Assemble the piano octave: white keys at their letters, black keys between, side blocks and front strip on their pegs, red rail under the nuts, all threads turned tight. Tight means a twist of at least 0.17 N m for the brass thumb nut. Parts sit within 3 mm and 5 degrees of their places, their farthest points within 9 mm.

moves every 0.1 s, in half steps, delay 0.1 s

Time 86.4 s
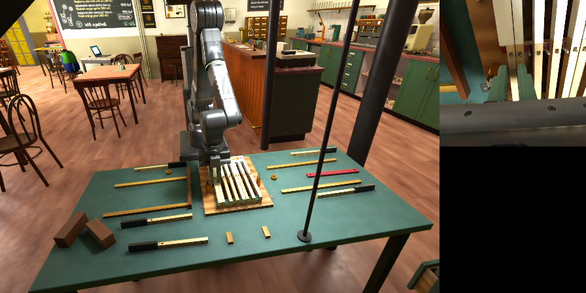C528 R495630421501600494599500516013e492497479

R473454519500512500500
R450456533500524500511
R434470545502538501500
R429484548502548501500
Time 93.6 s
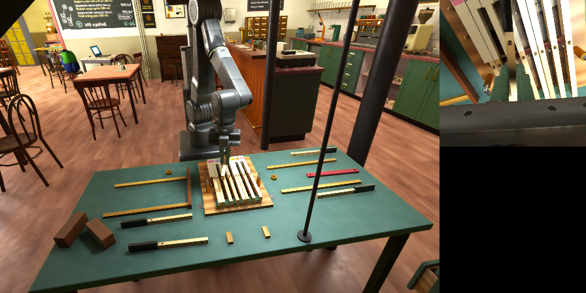C528 R504617431499600496599501490009e490492496

R587514465498470499500
R569520472498480499500
R550526479501490498500
R529524488501496498500
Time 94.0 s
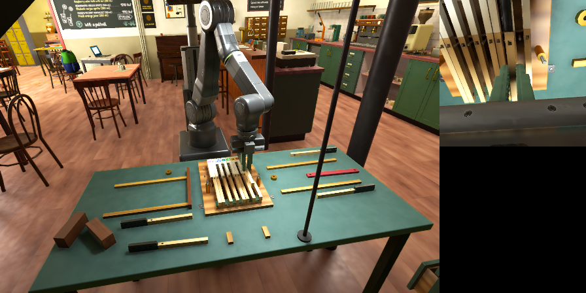C528 R525620423500600495599501514009e500496487

R514520496
R504510501
R499504502
hold
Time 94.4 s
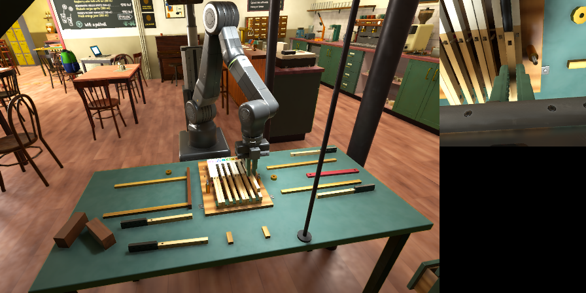C528 R528624422500600495599500515009e504498483

hold
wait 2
R496498501
hold
hold
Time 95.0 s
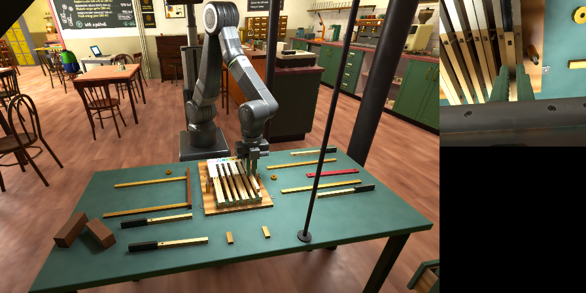C528 R527624421500600495599500515009e504498483

hold
R497504503
R497508503
R498512501
R498514501
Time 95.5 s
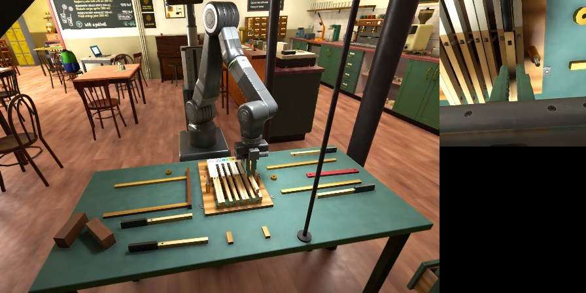C528 R527625422501600495599500515009e504498483

R499516502
R499514502
R499512502496500499500
R497512503494500498500
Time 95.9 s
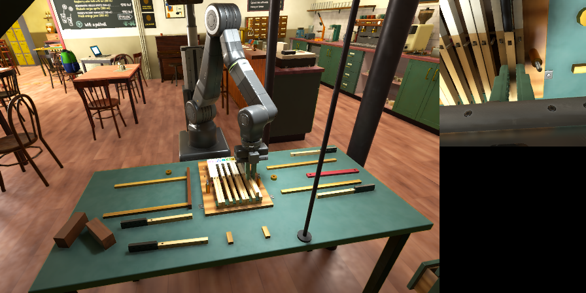C528 R527629422500600495599500515009e506500481

hold
hold
hold
R499498504500500500510
R499498504500500500504
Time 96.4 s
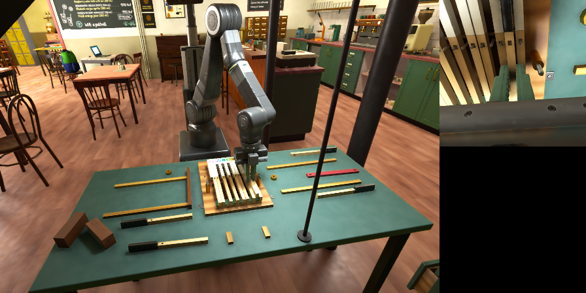C528 R527630422501600493599500515009e506500481

hold
hold
hold
R498500499
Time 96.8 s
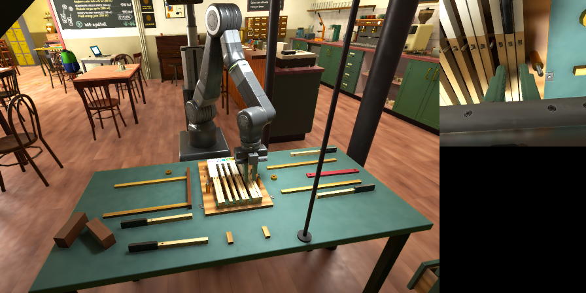C528 R527630422501600493599500515013e506500481

hold
hold
R499498502
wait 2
R498482501
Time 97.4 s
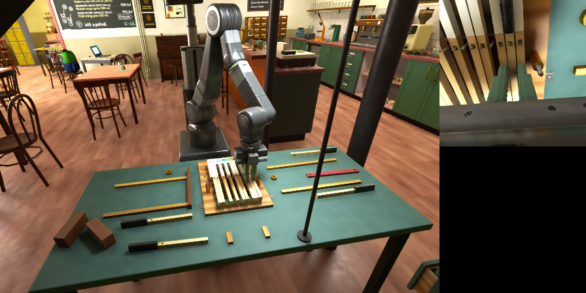C528 R527630422501600493599500515013e506500481

R492464498500496500500
R467454484500488500500
R440456472500478500511
R422470462502464501500
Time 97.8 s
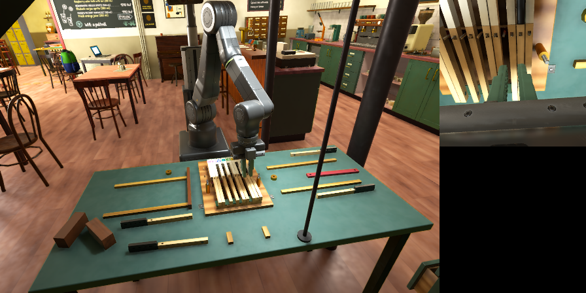C528 R522623420502600493598500522013e502498484

R412484459501452502500
R413494457501446502500
R416498460503446503500
R418500461503446503500
